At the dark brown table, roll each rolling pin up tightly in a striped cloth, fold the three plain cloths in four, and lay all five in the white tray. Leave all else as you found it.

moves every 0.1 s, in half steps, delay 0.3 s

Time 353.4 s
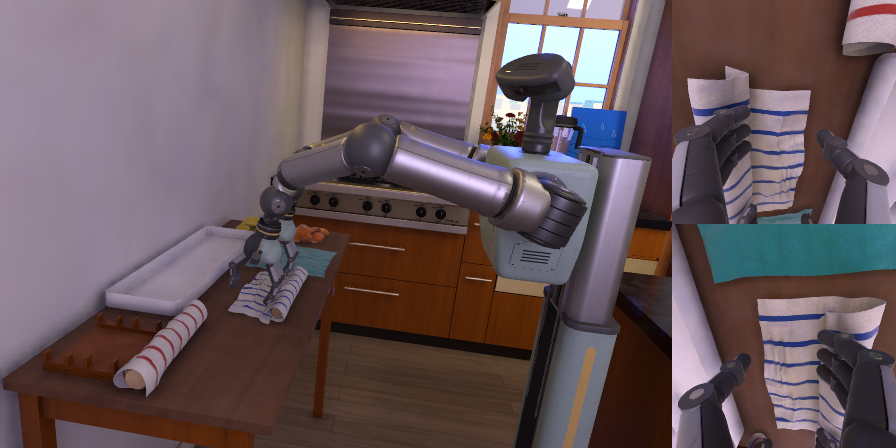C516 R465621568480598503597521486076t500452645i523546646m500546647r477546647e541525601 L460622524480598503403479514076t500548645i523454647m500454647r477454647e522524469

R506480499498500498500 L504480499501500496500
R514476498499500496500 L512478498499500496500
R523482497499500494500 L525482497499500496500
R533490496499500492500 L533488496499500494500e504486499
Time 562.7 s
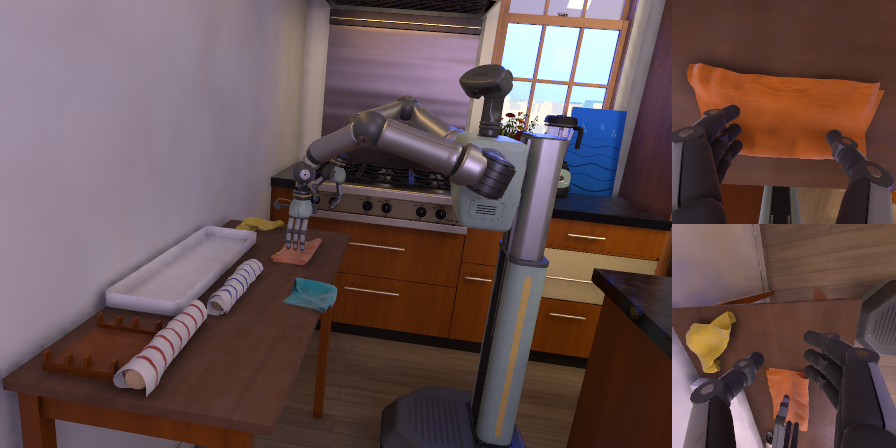C516 R499602703474597499595526485046t500467645i523531647m500531647r477531647e576510745 L481627639501600500514500599099t500559645i523443647m500442647r477443647e529524588

L502512498e494526499
L501506496e496520499
Le498510502
L503502494500496500500
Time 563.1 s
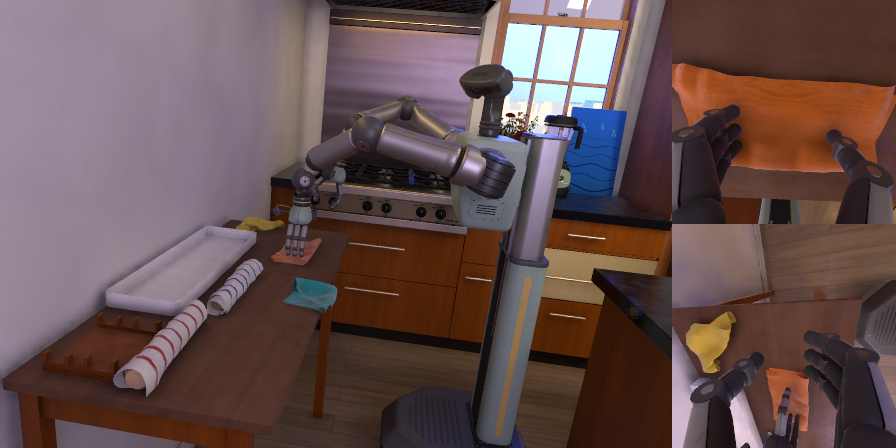C516 R499602703474596499595526485046t500467645i523531647m500531647r477531647e576510745 L481632639500600500514500599099t500560645i523443647m500442647r477443647e528528587

L501502490502492500500i500499500
L502502486502488500500
L504502484502486500500r500499500
L504502482500482500500
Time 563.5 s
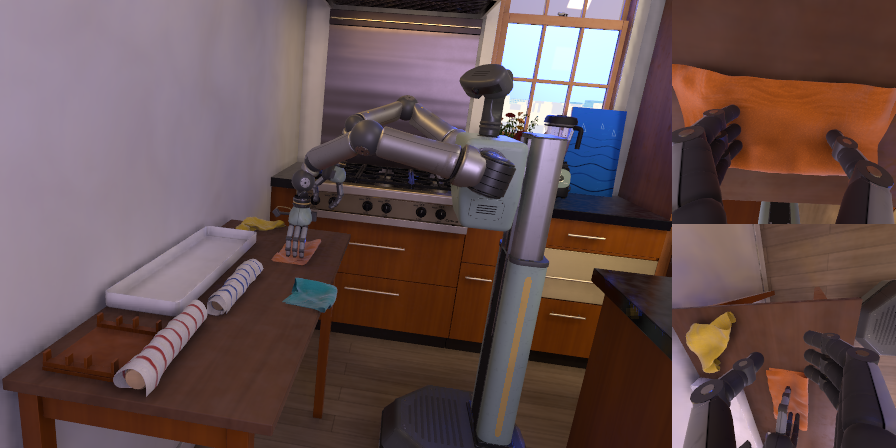C516 R499602703474596499595526485046t500467645i523531647m500531647r477531647e576510745 L481632639500600499512501599100t500560645i523443647m500442647r477442647e528529587

L503502480500480500500
L505500478502480500500
L505500476502478500500
L505500476502476500500
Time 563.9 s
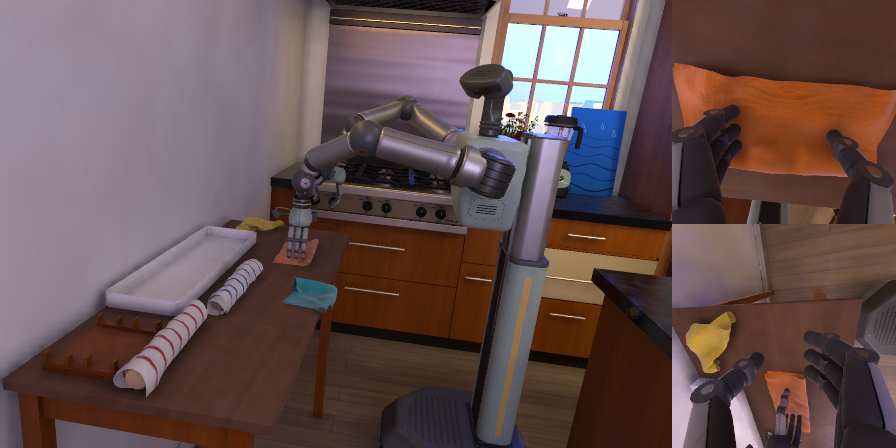C516 R499602703474597499595526485046t500467645i523531647m500531647r477531647e576510745 L481632636500600499501501600100t500560645i523442647m500442647r477442647e527529584

L505500476502476498500
L505500476502476498500
L505502474500474500500
L508502473500472500500
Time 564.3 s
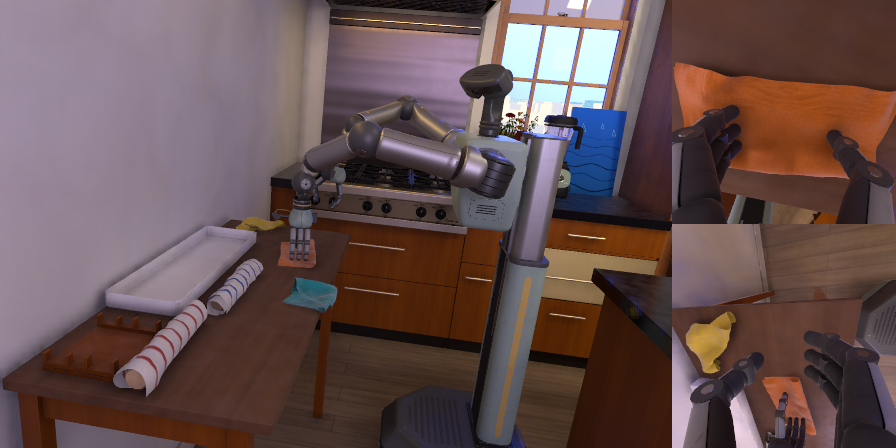C516 R499602703474597499595526485046t500467645i523531647m500531647r477531647e576510745 L481632632500600500485500599100t500560645i523442647m500442647r477442647e526530578

L507500475502472500500m500499500
L506500473502472500500
L508500473500472500500
L508500473500472500500
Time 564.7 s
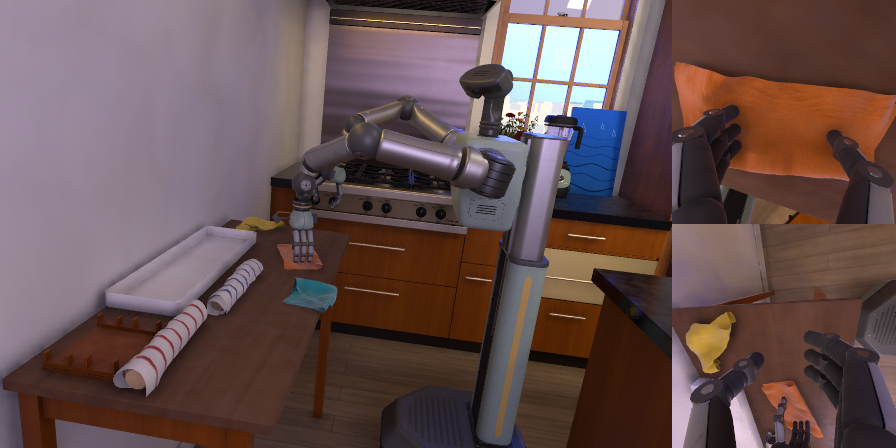C516 R499602703474596499595526485046t500467645i523531647m500531647r477531647e576510745 L482632627500600500465500594100t500560645i523442647m500442647r477442647e526530572

L508500473502470500500
L508500471502470500500
L508500471502472500500
L508500473500472500500r500501500e500502482
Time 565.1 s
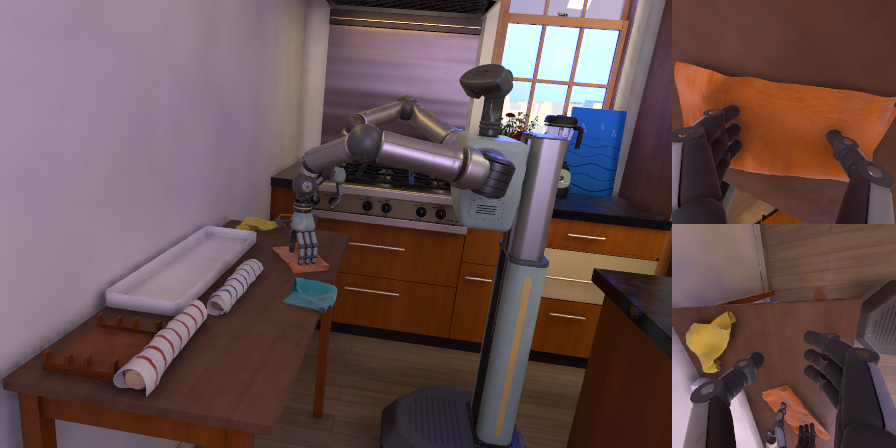C516 R499602703474597499595526485046t500467645i523531647m500531647r477531647e576510745 L483632621500600499446500584100t500560645i523442647m500442647r477442647e526531566

L508500473500472500500i500499499e502496482
L508500473502472500500e503498478
L507500475502472500500
L507500475500472500500m500501500
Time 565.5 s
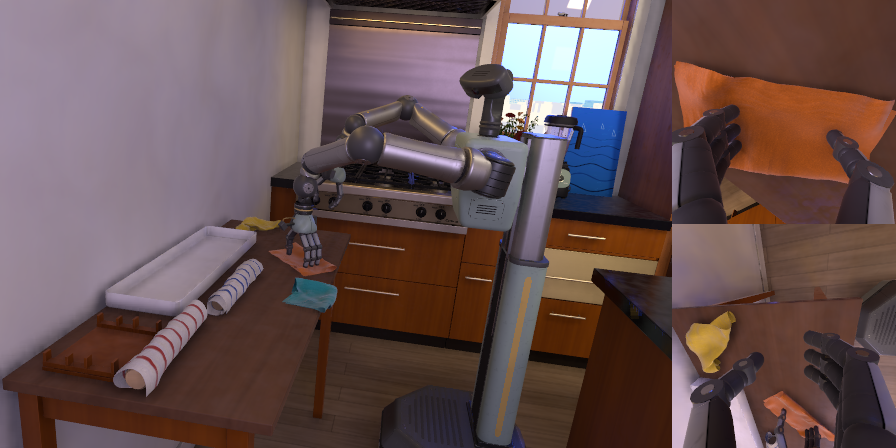C516 R499602703474596499595526485046t500467645i523531647m500531647r477531647e576510745 L484632616500600499429501571100t500560645i523442647m500442647r477442647e526531560

L507500475500472500500i500500501
L507500475500474500500
L509500477500476502500m500499500
L507500477502478502500i500501500
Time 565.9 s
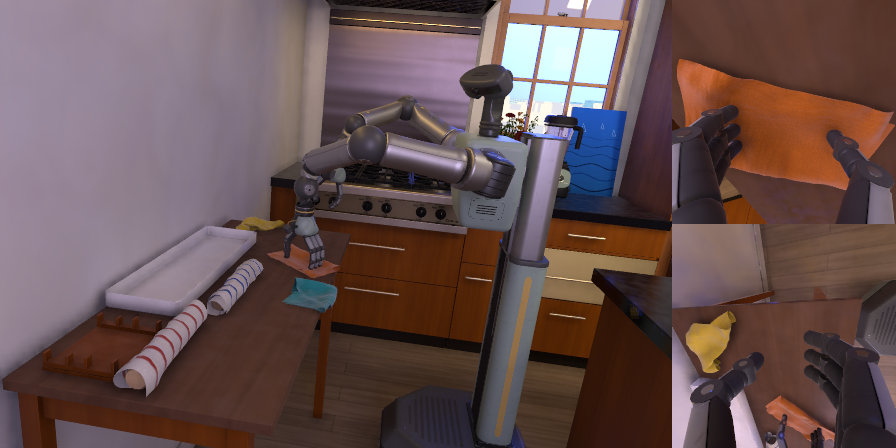C516 R499602703474597499595526485046t500467645i523531647m500531647r477531647e576510745 L486632610500600500416501554100t500560645i523441646m500442647r477442647e527532555

L507500479502478500500r500499500
L507500479500478500500
L507500481500480500500m500499500
L506500483500482500500
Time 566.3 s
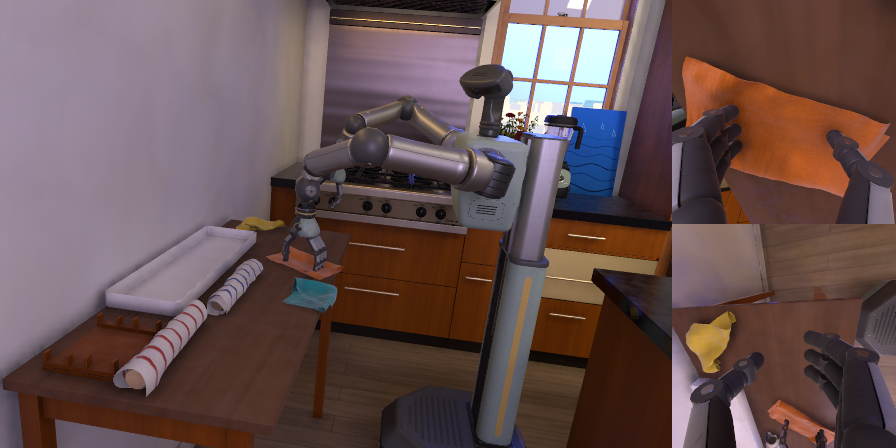C516 R499602703474596499595526485046t500467645i523531647m500531647r477531647e576510745 L487632606500600500407500538099t500560645i523442647m500443647r477442647e527533549

L506500483500482502500
L506500485502484502500m500499500
L506500487502486500500r500501500
L505500491500490500500i500499500
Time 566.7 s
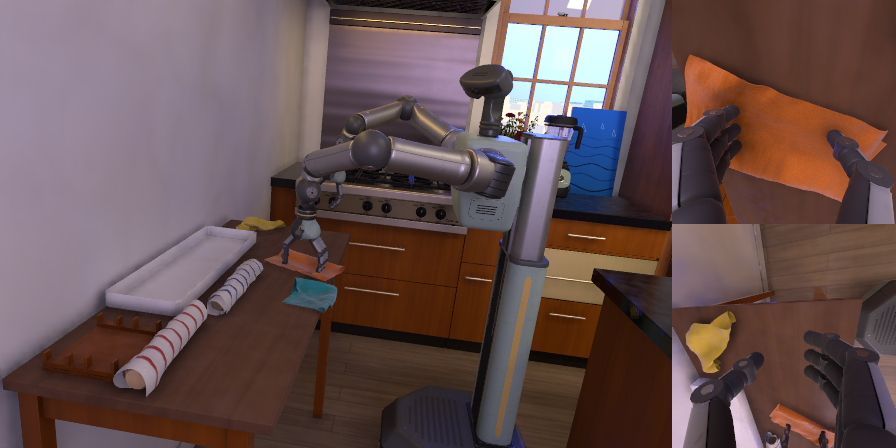C516 R499602703474597499595526485046t500467645i523531647m500531647r477531647e576510745 L488632602500600500403501523100t500560645i523442647m500442647r477441647e528533546

Lm500499500
L502500498
hold
hold
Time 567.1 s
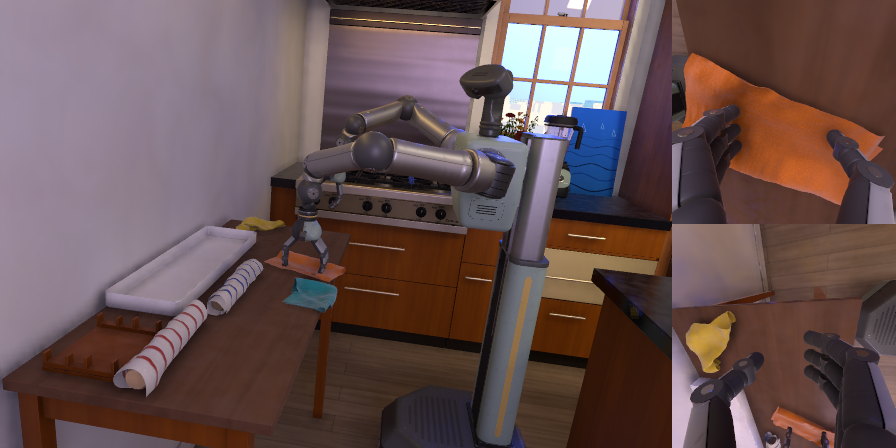C516 R499602702474597499595526485046t500467645i523531647m500531647r477531647e576510745 L489632599500600500401500514100t500560645i523442647m500442647r477442646e529534544

L502500498500500498500i500499500
L500502500501500496500
L500502500501500496500
Lm500501500
L502504498498502498500
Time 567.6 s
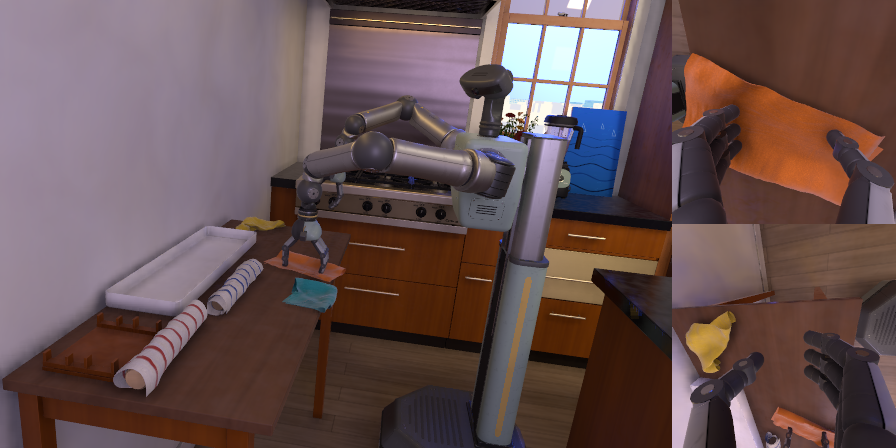C516 R499602703474597499595526485046t500467645i523531647m500531647r477531647e576510745 L488632599502600500401502514101t500560645i523442647m500441647r477442646e529534544

hold
L502504498500500498500
L502504498500498498500
L504504497498496498500
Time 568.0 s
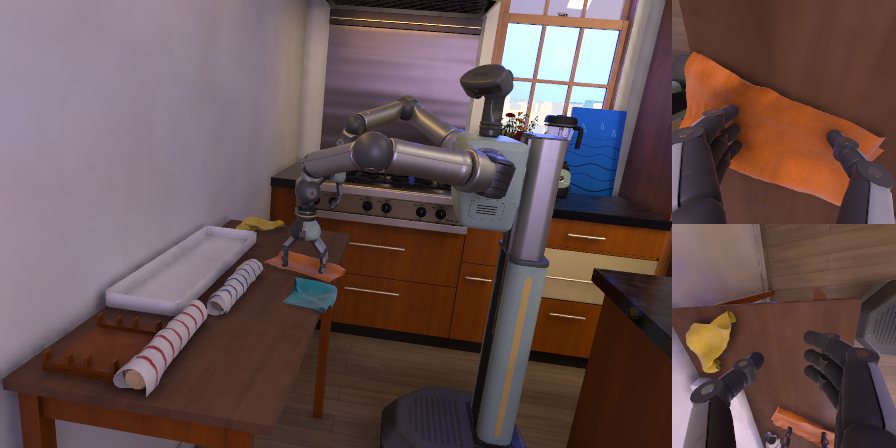C516 R499602703474596499595526485046t500467645i523531647m500531647r477531647e576510745 L488632599502600499401502514100t500560645i523442647m500442647r477442646e528534545

L504502497499494496500
L505502495501492496500
L505504493500490498500t500499500
L505504491498488498500e500496502
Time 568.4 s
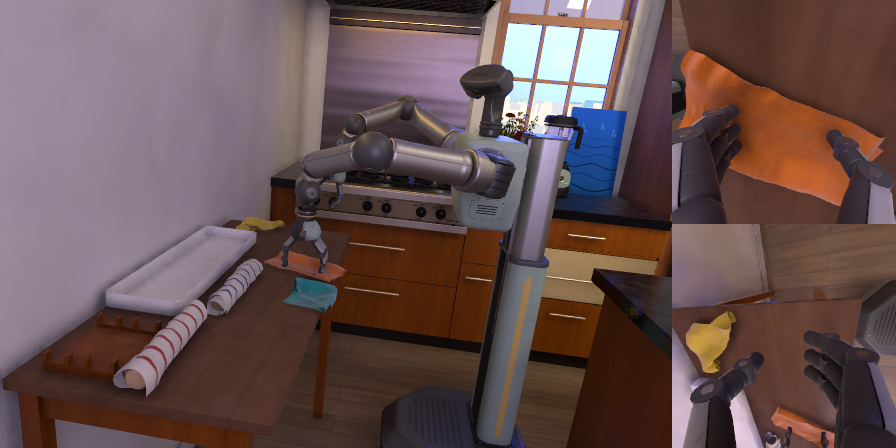C516 R499602703474596499595526485046t500467645i523531647m500531647r477531647e576510745 L488632599502600499401502512100t500560645i523442647m500442647r477442646e528534544

L506502489498484498500e499492506
L505502491498482498500t500498500e499494504
L505502491500482498500e500496502
L506502489500480498500t500497501
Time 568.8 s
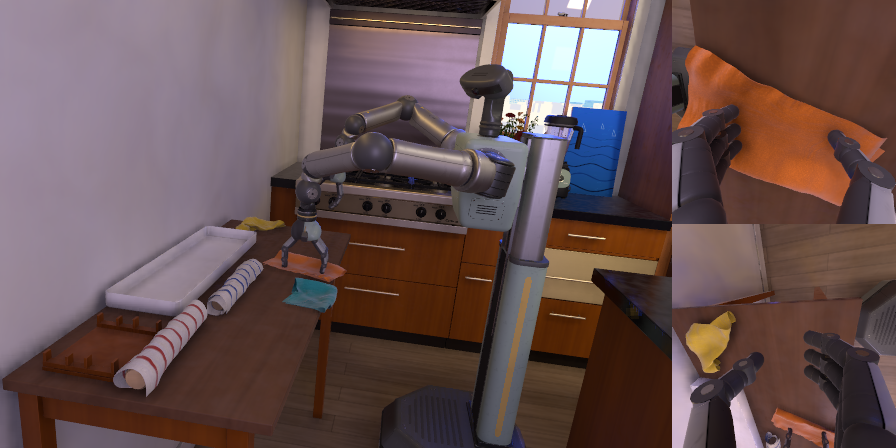C516 R499602703474596499595526485046t500467645i523531647m500531647r477531647e576510745 L489632598502600499400502505101t500561645i523442647m500442647r477442646e529533544

L508502487498478498500
L508502487498478498500
L506502487500478498500
L505502491500486498500
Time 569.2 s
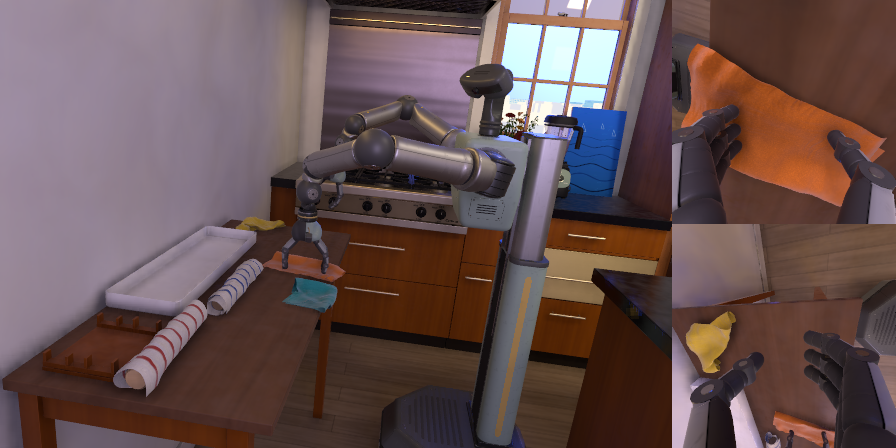C516 R499602703474596499595526485046t500467645i523531647m500531647r477531647e576510745 L489632596502600500400502490101t500560644i523442647m500442647r477442646e529532542

hold
L504502497501498496500
hold
hold
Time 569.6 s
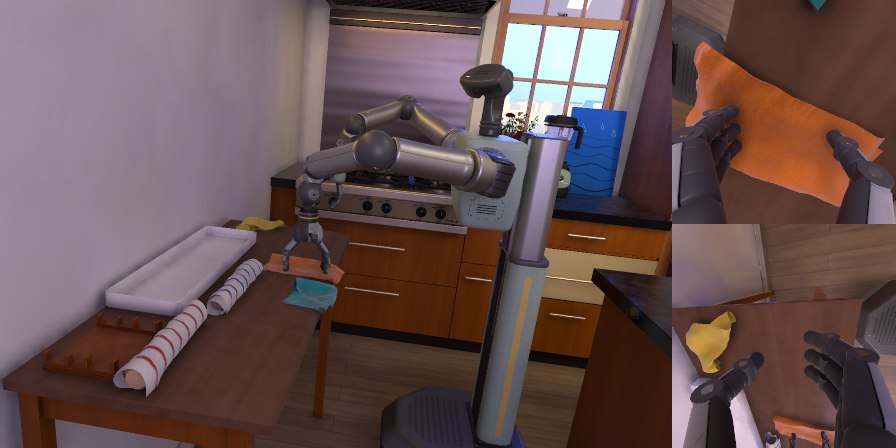C516 R499602703474597499595526485046t500467645i523531647m500531647r477531647e576510745 L490632595502600499402502479100t500560645i523442647m500442647r477442646e530533540

L502496498t500497500i500502500m500502500r500502500
L502488498500500500500t500494500i500505500m500505500r500506500
L502482500t500492500i500509500m500508500r500509500
L504478501502502502500t500490500i500511500m500510500r500511500
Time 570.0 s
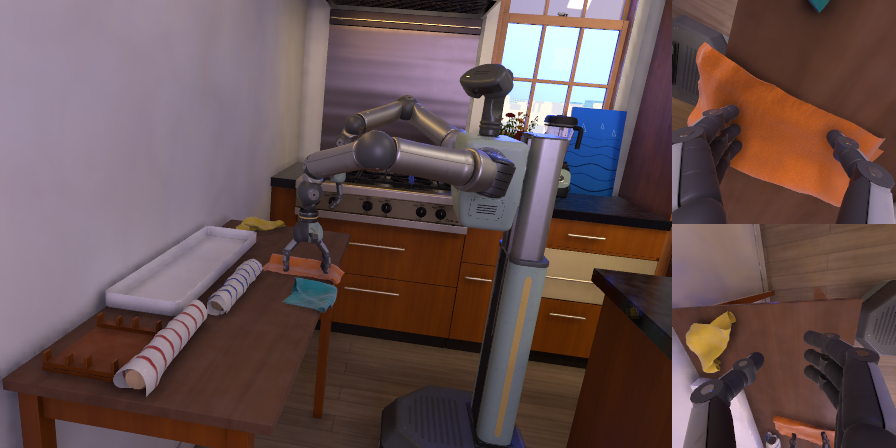C516 R499602703474597499595526485046t500467645i523531647m500531647r477531647e576510745 L490632594503600499402503478099t500559645i523442647m500442647r477442646e530533540

L504478499501502504500t500491500i500505500m500505500r500506500
L504480499499502504500i500505500m500505500r500505500
L506482499501504506500t500502500i500501500m500501500r500501500
L510482499501506510500t500501500i500504500m500504500r500504500
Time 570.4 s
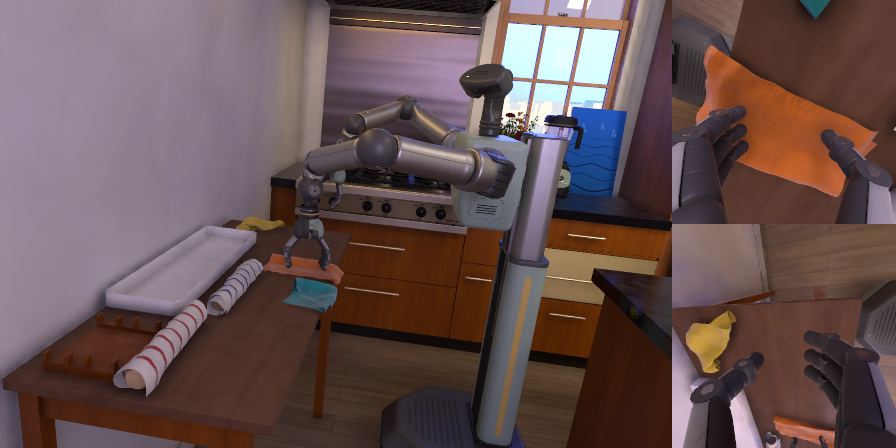C516 R499602703474597499595526485046t500467645i523531647m500531647r477531647e576510745 L490628594501600500402501479081t500550645i523452647m500451647r477453646e531531538

L516482500500508512500t500503500i500501500m500501500r500502500
L524482501502510514500t500498500i500503500m500503500
L530482500502510518500t500499500i500501500m500501500
L532482500501512520500t500494500i500503500m500503500r500503500
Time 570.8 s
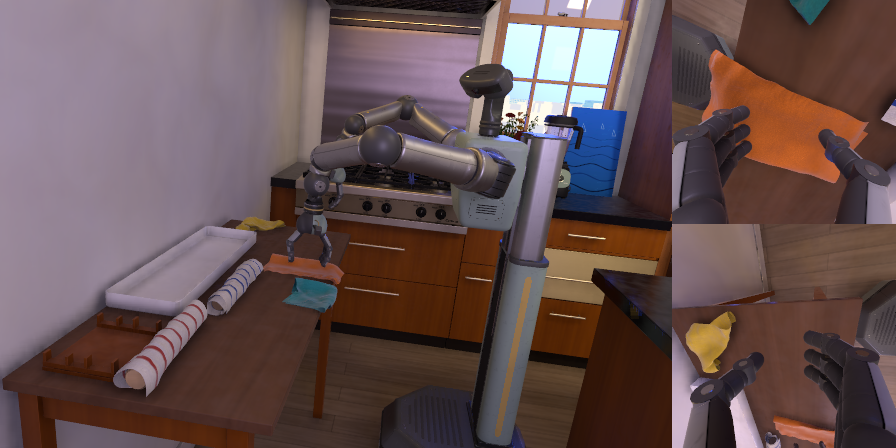C516 R499602703474597499595526485046t500467645i523531647m500531647r477531647e576510745 L492625595494600500402494483078t500550645i523454647m500454647r477456646e533529535

L534484501501514522500t500498500i500501500m500501500r500501500
L536486499501514522500t500499500e518490474
L536490499501512522500t500495500i500503500m500503500r500502500
L534496499499510522500t500499500i500500501m500501500r500499500
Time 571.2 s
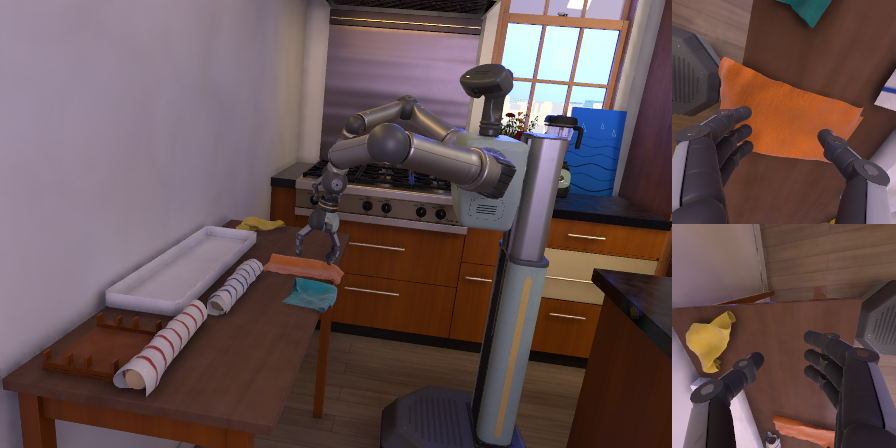C516 R499602703474597499595526485046t500467645i523531647m500531647r477531647e576510745 L498621595479598503402480492074t500547645i523456647m500456647r477457646e537527527

L534500499499510522500t500499500i500499500m500499500
L536504499499510524500i500499500m500499500
L539508497499510526500
L541512497499510526500
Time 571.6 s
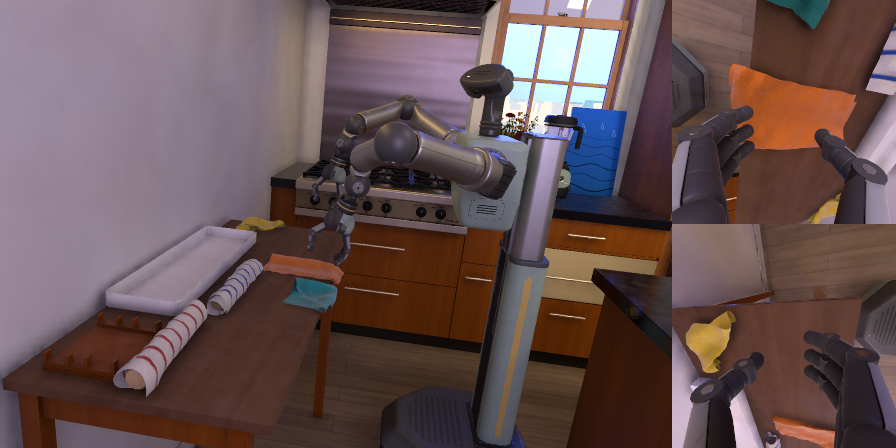C516 R499602703474597499595526485046t500467645i523531647m500531647r477531647e576510745 L505620594463593505407463501071t500546645i523457647m500457647r477457646e540526523

L539514497499510526500
L534516499497508524500
L529518498497504522500e472514543
L520518499500504518500e477514539
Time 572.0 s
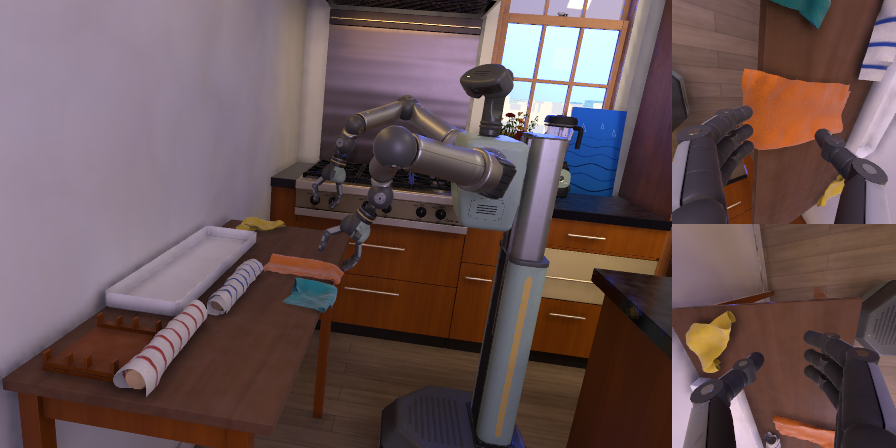C516 R499602702474597499595526485046t500467645i523531647m500531647r477531647e576510745 L513622594446584508416446508072t500546645i523456647m500456647r477456646e538529524

L512518502500502514500e479512540
L508520501503500510500e481508538
L506520499501500508500e481510540
L506522499501500508500e483510540
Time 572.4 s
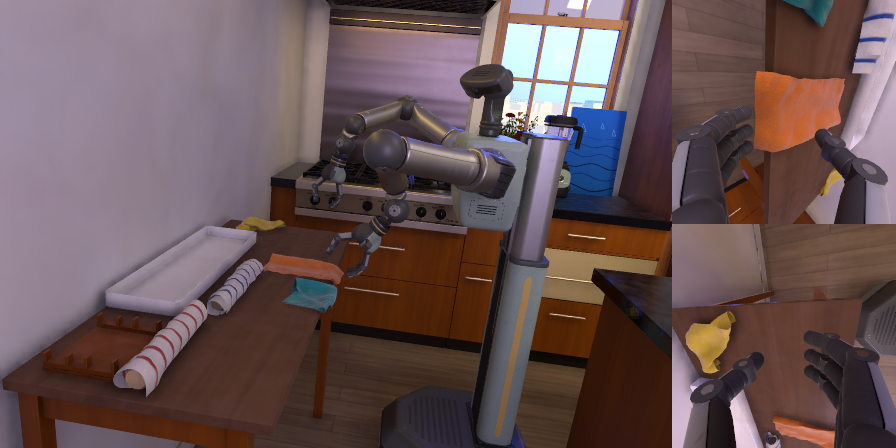C516 R499602703474597499595526485046t500467645i523531647m500531647r477531647e576510745 L517626594435576509425435511072t500546645i523456647m500456647r477456646e533532533

L506524499501500508500
L506524499501500506500
L504526501501500504500
L504526501
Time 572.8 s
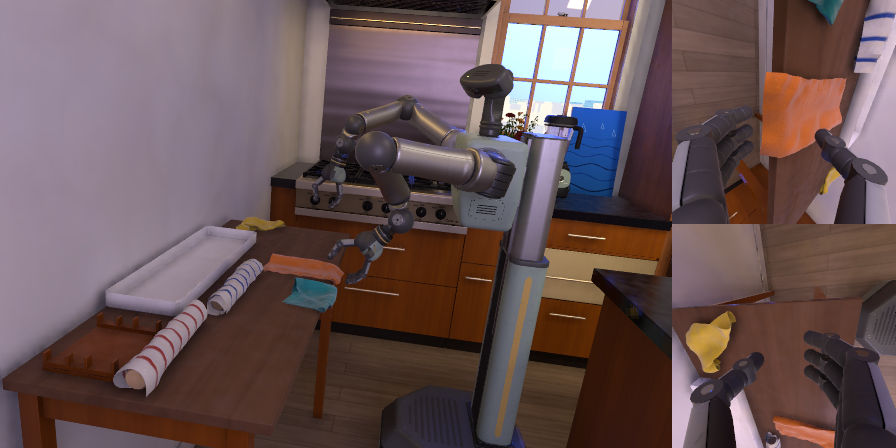C516 R499602703474597499595526485046t500467645i523531647m500531647r477531647e576510745 L517631593430571510430430510072t500546645i523456647m500456647r477456646e529534542

Le494516517
L504504501e491502519
Re498502498 Le493500519
Le497502506
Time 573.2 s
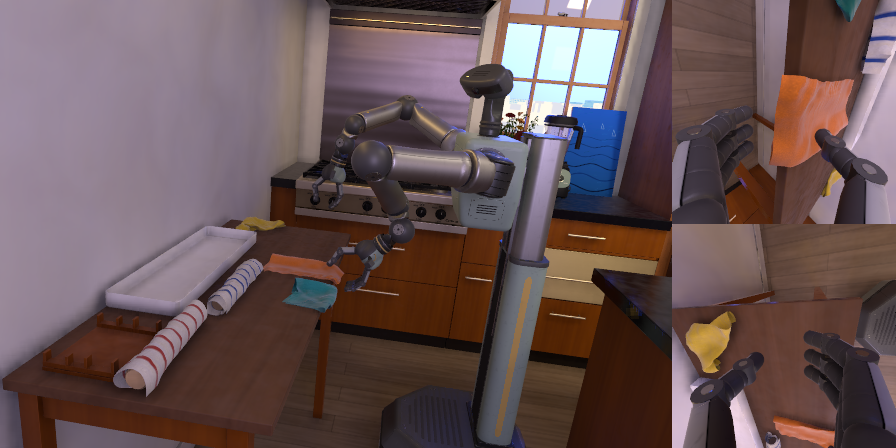C516 R499602702474597499595526485046t500467645i523531647m500531647r477531647e576510745 L518636593429570511431428510072t500546645i523456647m500456647r477456646e528540543

L504494501e496500497
Le499502496
Re492498503 Le498502498
Re492498503 Le498502500
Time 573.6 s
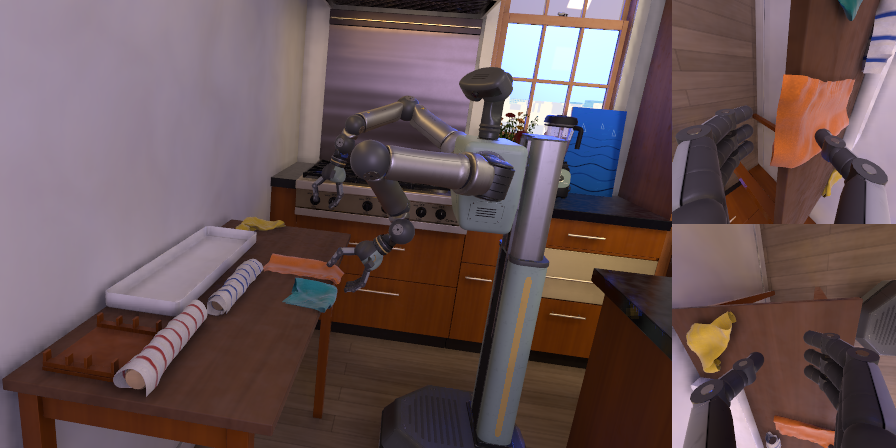C516 R499602703474596499595526485046t500467645i523531647m500531647r477531647e576510744 L517636594429570510431428510072t500546645i523456647m500456647r477456646e528539546

Re492498503 Le498502502
Re492498503 Le498502502
Re491498505 L506500501e495504505
L506500503
hold
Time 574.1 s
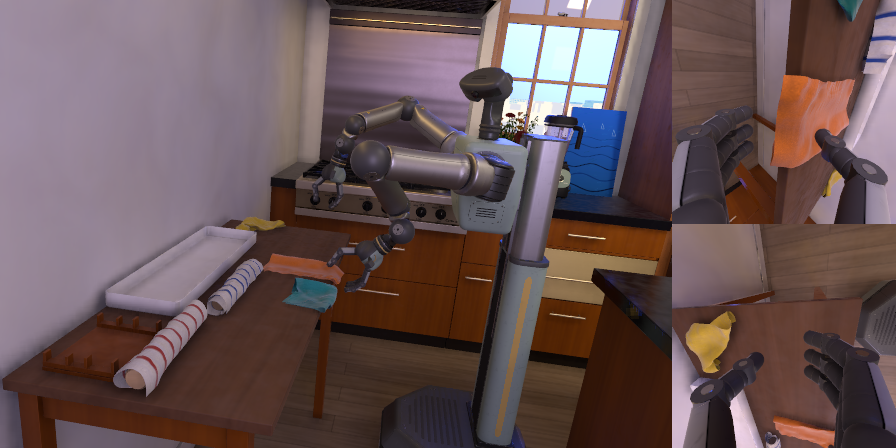C516 R499602703474597499595526485046t500467645i523531647m500531647r477531647e576510744 L517636593429570510431428510072t500546645i523456647m500456647r477456646e528539545

hold
L504496501500500502500
hold
L502500498
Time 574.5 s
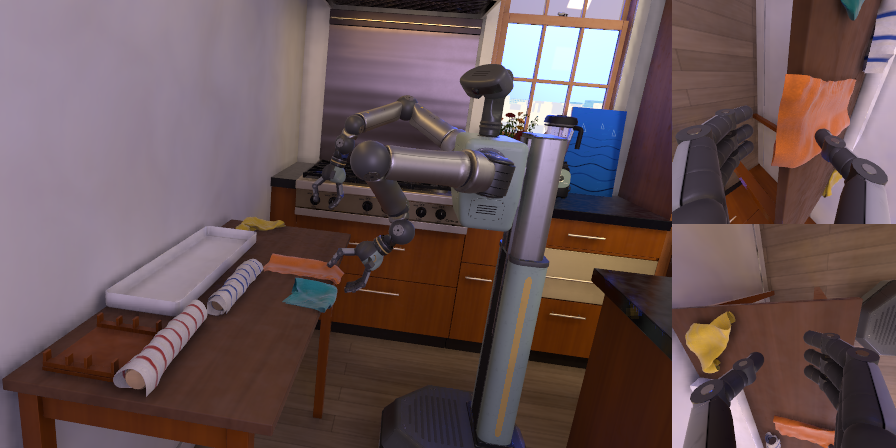C516 R499602703474597499595526485046t500467645i523531647m500531647r477531647e576510745 L518637594429570511431428510072t500546645i523456647m500456647r477456646e528539545

L493502493e521500436
L487500490e530500411
L485496490e533496422
L487496494500500500500e526494445
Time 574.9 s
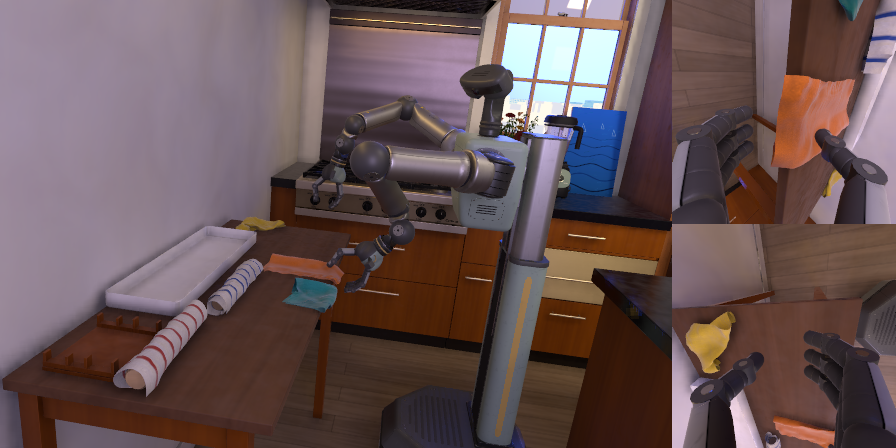C516 R499603703474597499595526485046t500467645i523531647m500531647r477531647e576510745 L517637593429569510431428510072t500546645i523456647m500456647r477456646e529540541

L488496498e517494460
L486496502e516496470
L483496504e513500476
L485494504e511502481
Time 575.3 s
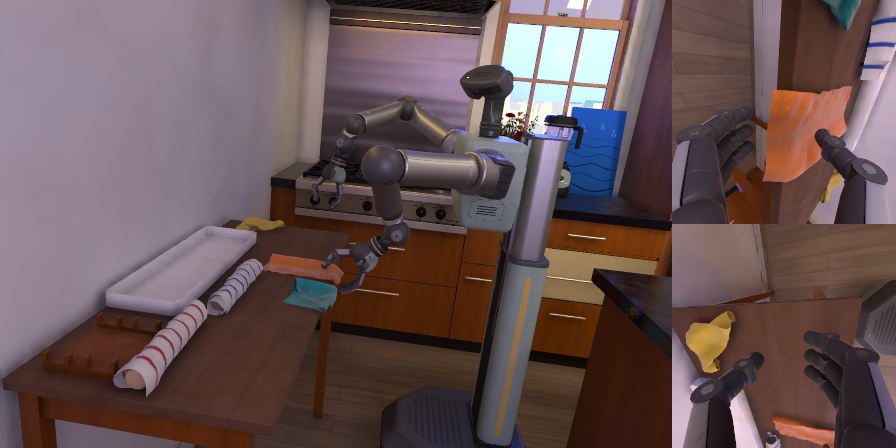C516 R499602702474596499595526485046t500467645i523531647m500531647r477531647e576510745 L513637591429569510431428510072t500546645i523456647m500456647r477456646e535539528

L490494503e508504485
L494492501e506508487
L500486502e506510489
L504484501e503510490
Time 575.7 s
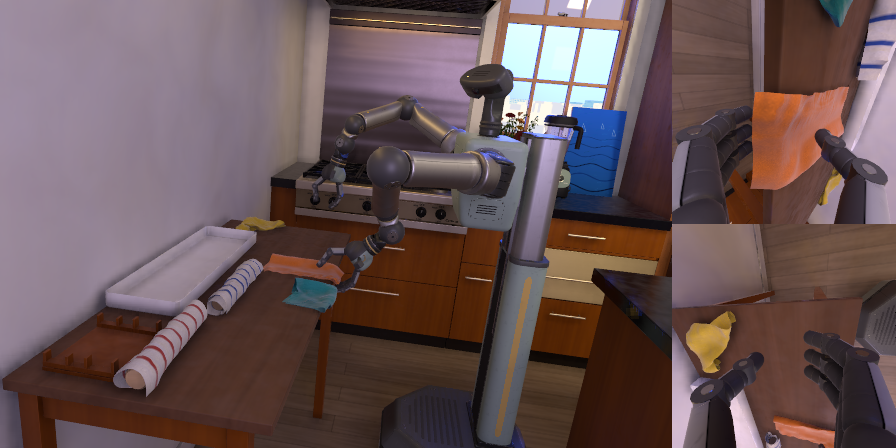C516 R499602702474597499595526485046t500467645i523531647m500531647r477531647e576510745 L509637592429570510431428510072t500546645i523456647m500456647r477456646e537540523

L504482501e503508492
L504482501e503508494
L504482501e501506496
L502484500e500502500
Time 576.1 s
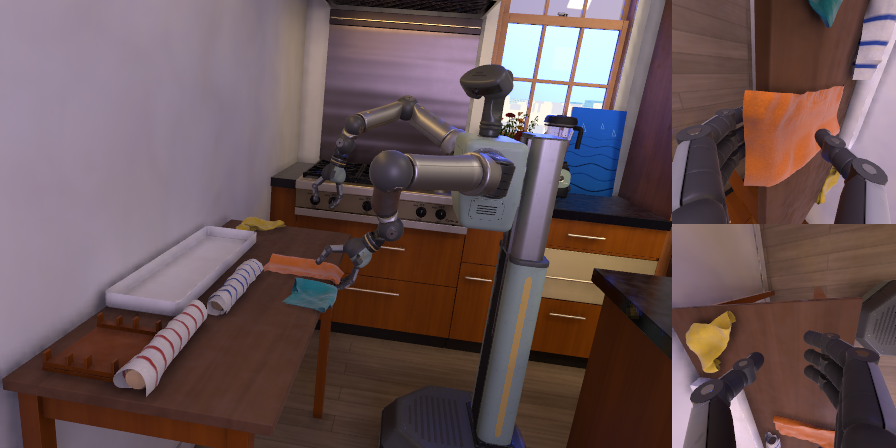C516 R499602702474597499595526485046t500467645i523531647m500531647r477531647e576510745 L509634592429570510431428510072t500546645i523456647m500456647r477456646e539542521

L502484500e497496504
L502486500e496494503
Le498498502
hold
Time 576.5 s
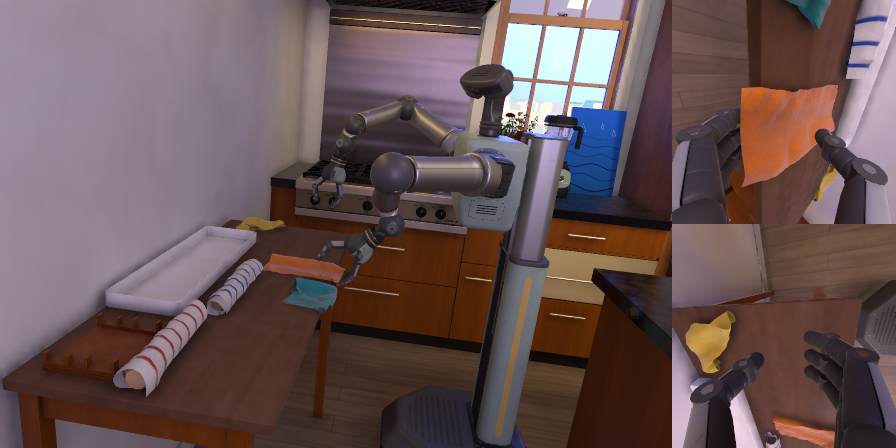C516 R499602702474597499595526485046t500467645i523531647m500531647r477531647e576510745 L509631592429570510431428510072t500546645i523456647m500456647r477456646e539542521

hold
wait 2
L504500501t500499500i500502500m500502500r500502500
Lt500495500i500505500m500505500r500505500
L506500501
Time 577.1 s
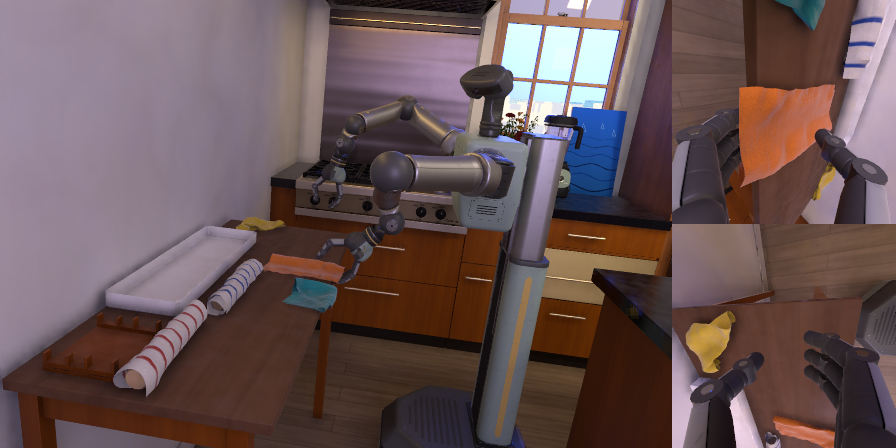C516 R499602702474597499595526485046t500467645i523531647m500531647r477531647e576510745 L509630592429570510431428510072t500546645i523456647m500456647r477456646e539542521

L508500501i500505500m500505500r500505500
L508500501t500495500i500505500m500505500r500505500
L506500501t500495500i500505500m500505500r500505500
L506500499t500495500i500505500m500505500r500505500
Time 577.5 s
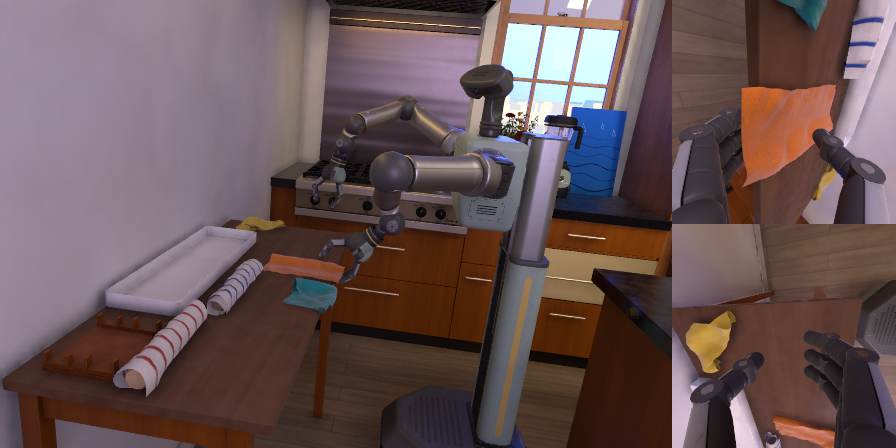C516 R499602702474597499595526485046t500467645i523531647m500531647r477531647e576510745 L510630592429570510431428510063t500542645i523461647m500461647r477461646e538543521

L508500499t500495500i500505500m500505500r500505500
L508500501t500495500i500505500m500505500r500505500
L508500501t500495500i500505500m500505500r500505500
Lt500495500i500505500m500505500r500505500
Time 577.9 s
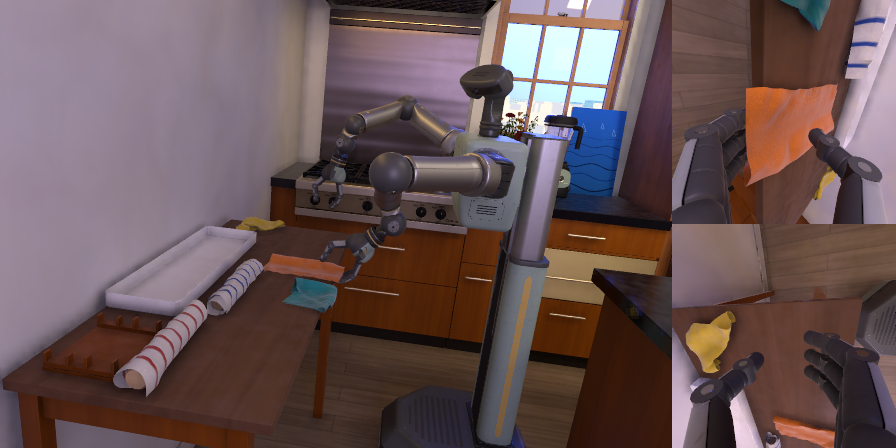C516 R499602702474597499595526485046t500467645i523531647m500531647r477531647e576510745 L511631592429570510431428510053t500537645i523466647m500466647r477466646e538543522

L506500499t500495500i500505500m500505500r500505500
L508500499t500494500i500506500m500505500r500505500
L508500499t500494500i500506500m500505500r500505500
L508500501t500494500i500506500m500505500r500505500
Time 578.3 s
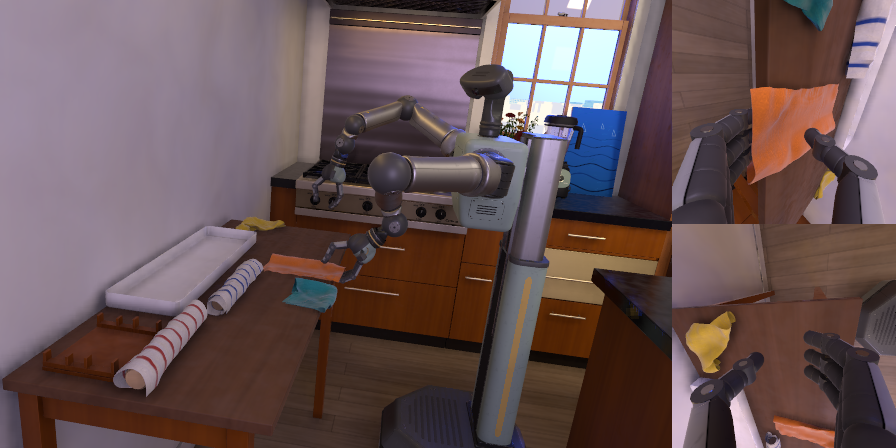C516 R499602703474597499595526485046t500467645i523531647m500531647r477531647e576510745 L511631592429570510431428510042t500532645i523472647m500472647r477472646e538543522

L506502501t500494500i500506500m500505500r500505500
L506502501t500494500i500506500m500505500r500505500
L508502499t500494500i500506500m500505500r500505500
L508502499t500494500i500506500m500505500r500505500
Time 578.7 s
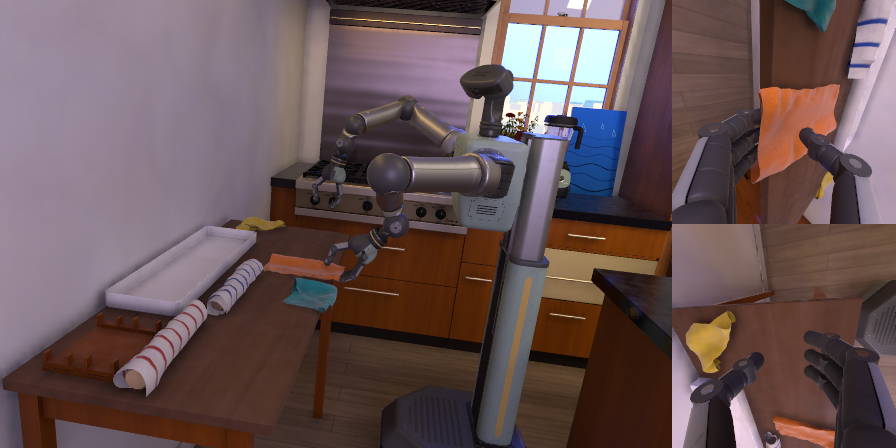C516 R499602703474597499595526485046t500467645i523531647m500531647r477531647e576510745 L513632591429570510431428510030t500526645i523479647m500478647r477478646e537544523

L506502501t500494500i500506500m500505500r500505500
L506502501t500494500i500506500m500505500r500505500
L508502501t500494500i500506500m500505500r500505500
L508502501t500494500i500506500m500505500r500505500
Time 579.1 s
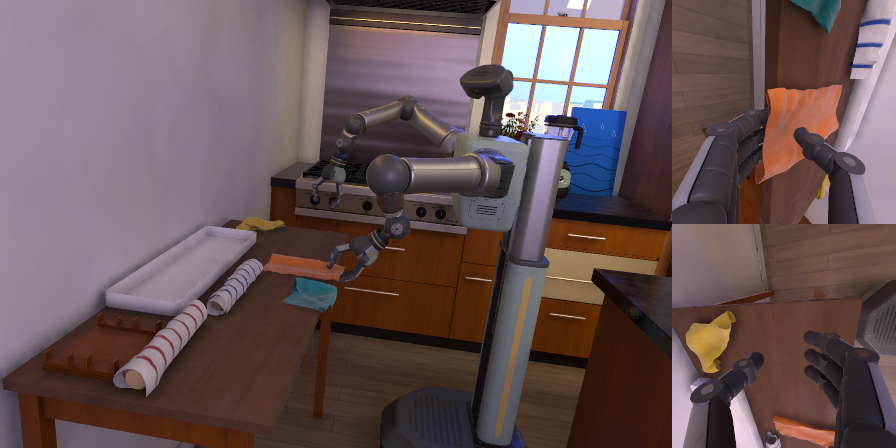C516 R499602702474597499595526485046t500467645i523531647m500531647r477531647e576510745 L513633591429570510431428510018t500519645i523485647m500483647r477483647e537545523

L508502501t500494500i500506500m500505500r500505500
L506502501t500494500i500506500m500505500r500505500
L506502501t500494500i500501500m500506500r500505500
Lt500494500m500506500r500505500
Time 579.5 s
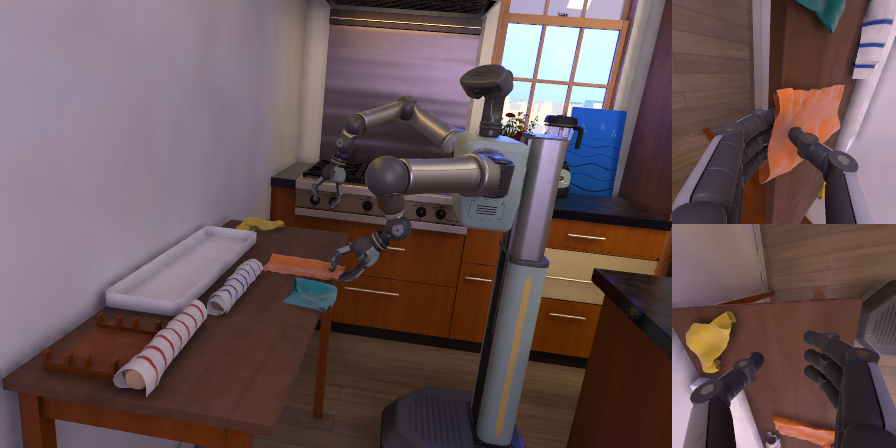C516 R499602703474597499595526485046t500467645i523531647m500531647r477531647e576510745 L514633591429570510431428510006t500513645i523492647m500489647r477489647e536546524

Lt500494500m500506500r500505500
Lt500493499m500508499r500505500
Lt500497498i500499499m500504498r500505499
Lt500492497i500504499m500507497r500503499
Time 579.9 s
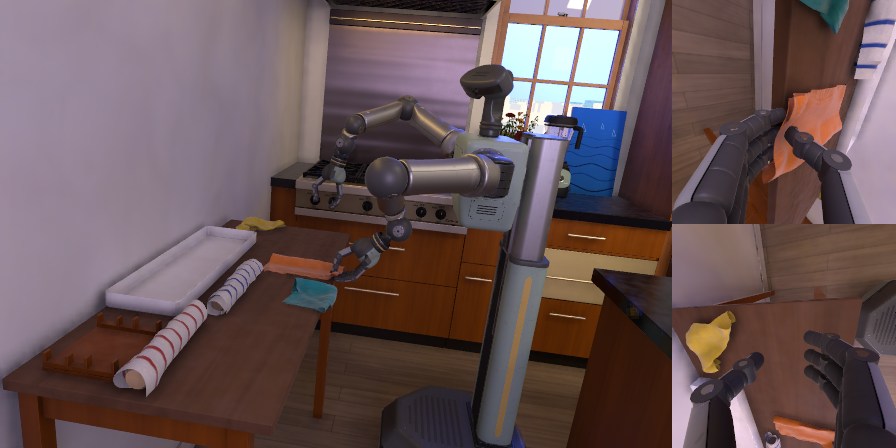C516 R499602703474597499595526485046t500467645i523531647m500531647r477531647e576510745 L515634591429570510431428510000t500509647i523493647m500491649r477495647e536546524

Lt500489495i500506498m500508496r500504498
hold
hold
Lm500509497
hold
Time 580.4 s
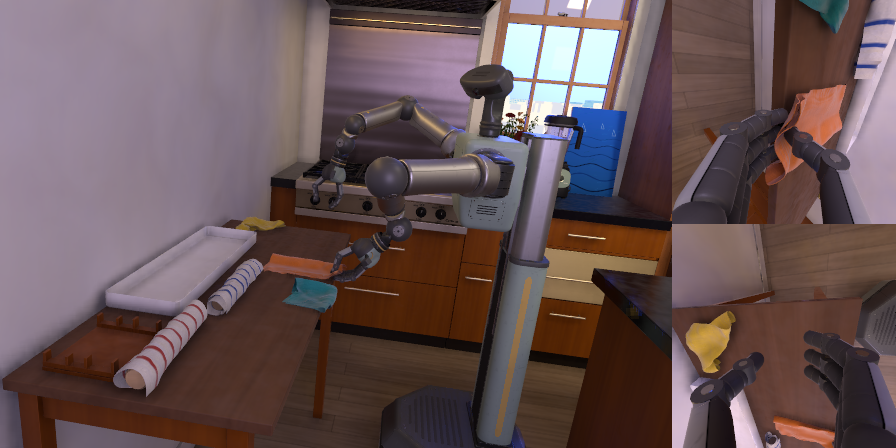C516 R499602702474597499595526485046t500467645i523531647m500531647r477531647e576510745 L515634591429570510431428510000t500509646i523496646m500491648r477496647e536546524

L500492502
L497484504500500498500
L494480503499500496500
L492480503499500494500
L487476504499500494500
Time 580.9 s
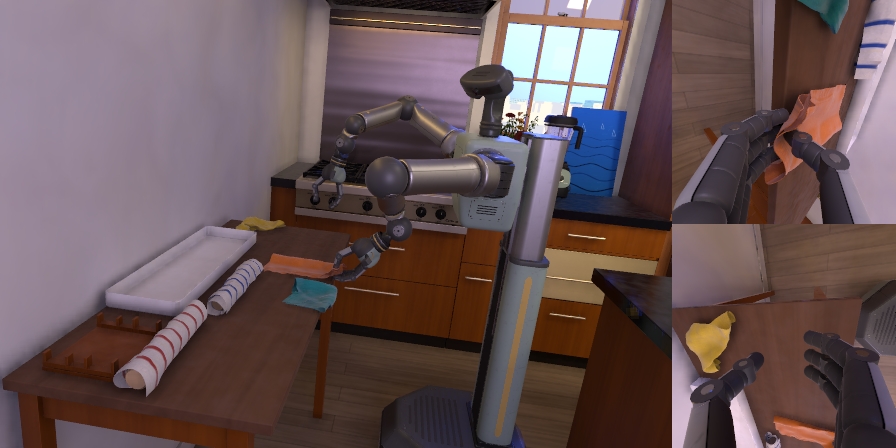C516 R499602702474597499595526485046t500467645i523531647m500531647r477531647e576510745 L515633591429570510431428510000t500508646i523497646m500490649r477497646e536545524

L489476505499500494500t500491496
L485474504499500492500t500490496i500501500m500511496
L481474506499500490500t500489495r500502499
L477474505498500488500i500502499m500512495
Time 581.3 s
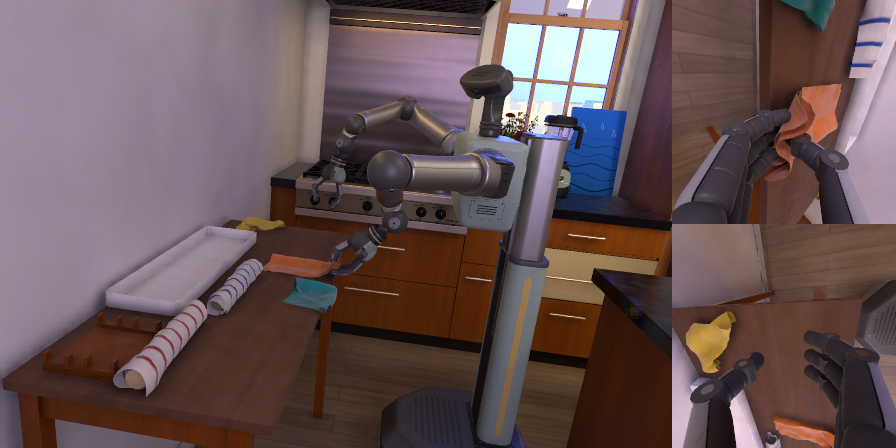C516 R499602702474597499595526485046t500467645i523531647m500531647r477531647e576510745 L512629592433573510428432511000t500507646i523498645m500490649r477499646e537540523

L473474504498500486500t500488494m500513495r500502499
L471474504498500484500t500487494i500502499r500502499
L471474506496500481500
L471476506496500481500e499474508
